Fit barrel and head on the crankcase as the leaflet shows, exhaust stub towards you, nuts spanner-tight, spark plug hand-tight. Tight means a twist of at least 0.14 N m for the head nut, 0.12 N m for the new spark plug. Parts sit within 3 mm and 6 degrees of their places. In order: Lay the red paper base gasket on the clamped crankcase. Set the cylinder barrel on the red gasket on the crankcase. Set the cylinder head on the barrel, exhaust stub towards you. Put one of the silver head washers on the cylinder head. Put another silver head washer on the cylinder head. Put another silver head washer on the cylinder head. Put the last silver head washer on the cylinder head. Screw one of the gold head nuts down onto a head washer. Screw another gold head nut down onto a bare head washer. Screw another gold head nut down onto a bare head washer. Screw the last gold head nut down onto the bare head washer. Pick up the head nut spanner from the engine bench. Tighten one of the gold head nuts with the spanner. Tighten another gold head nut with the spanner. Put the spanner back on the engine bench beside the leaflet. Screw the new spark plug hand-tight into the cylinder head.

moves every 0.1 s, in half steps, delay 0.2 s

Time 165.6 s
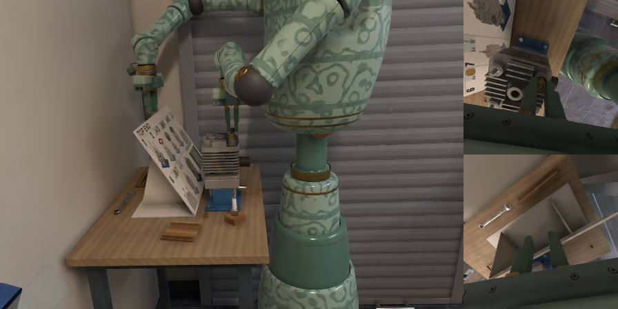C518 R428551555500600500539500592024e467458602 L498562516500600500599500490013e511518446

L500500503500504500508
L501500502500490500500
L502498499503452500500
L502498499503412500500e500500497
L502500499500392500500
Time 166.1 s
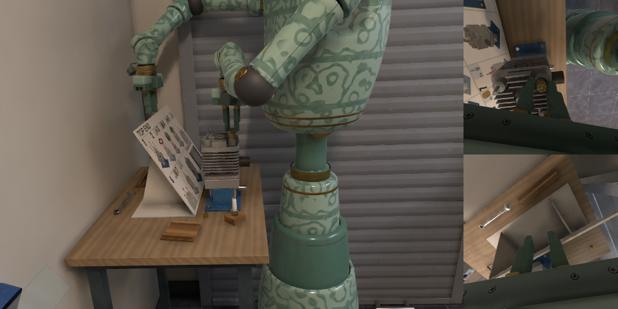C518 R428552555500600500539500592024e467458602 L498562517500600499593500463021e511519447

L501500502500388500500e498498501
L500500500500388500500
L500500500502386499500e499498498
L500498500502386499500
L502498499500390500500e497498500
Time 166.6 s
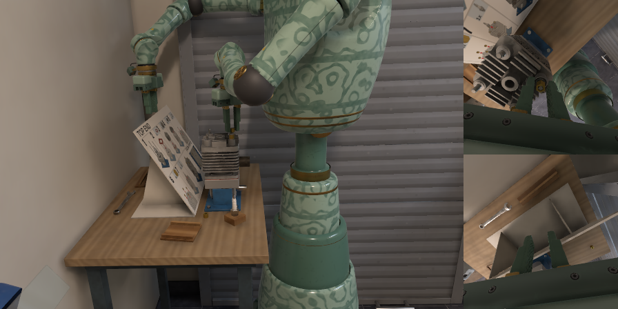C518 R428551555500600500539500592024e467458602 L498562516500600500585500553021e511518446

L502500499500390500500
L501500502500388500500e500500500
L500498500500388500500
L500498500500388500500
L502500499500388500500e499498498
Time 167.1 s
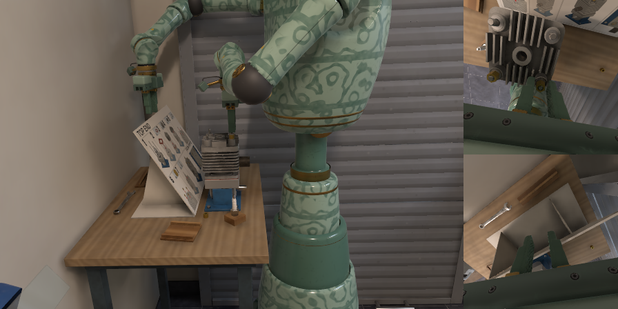C518 R428551555500600500538500592024e467458602 L498562516500600500496500600021e510517446

L503500500500388500500
L501500502502388499500e500500500
L500500500503388500500
L502500499500388500500
L500498500500390500500e497498500
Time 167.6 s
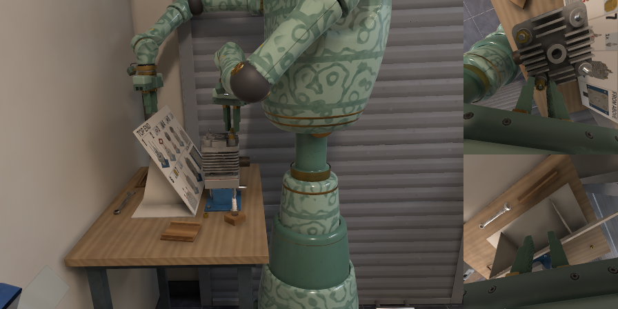C518 R428551555500600500539500592024e467458602 L498562516500600500412500547021e509516446

L500498500500388500500
L502500499502396499500e500500500
L500500500502436499500
L500500500500476500500
hold
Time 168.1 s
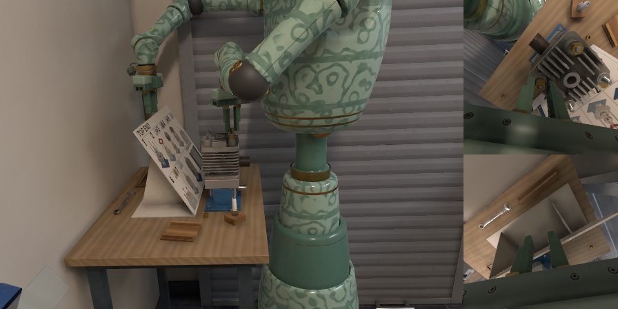C518 R428551555500600500539500592024e467458602 L498562516500600500414500449021e508516445

L503498500500500500500
hold
hold
L500500500500500500489
hold
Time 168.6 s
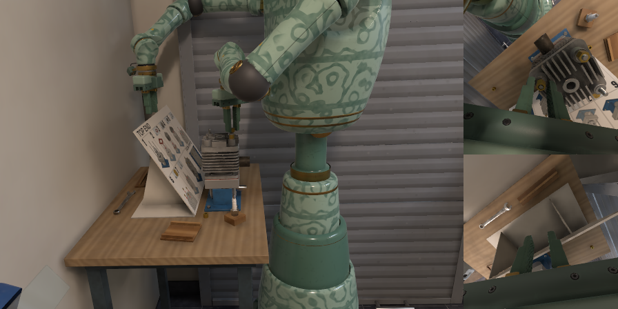C518 R428551555500600500539500592024e467458602 L498562516500600500420500440021e508516446

hold
hold
L500500500500508500500
L500500500500546500500
L500500500500588500500e503504500
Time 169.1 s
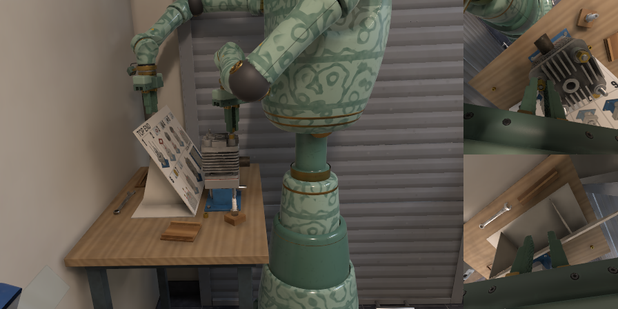C518 R428551555500600500539500592024e467458602 L498562516500600500420500440013e508516446

L500500500498610501500
L500500500498612501500e504504502
L500500500498612501500
L500500500500612500500e506504501
L500500500498614501500
